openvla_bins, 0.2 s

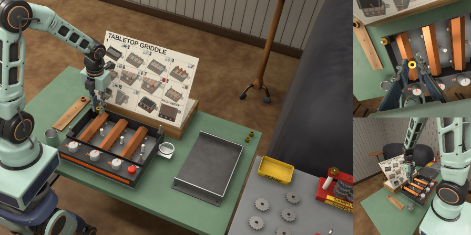R -311 -40 1539, -8 70 71, 92 33 -23, 18. Base. Camera 1241, 8 -71 -70

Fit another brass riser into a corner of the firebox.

154 153 105 128 128 128 26 128 128 128
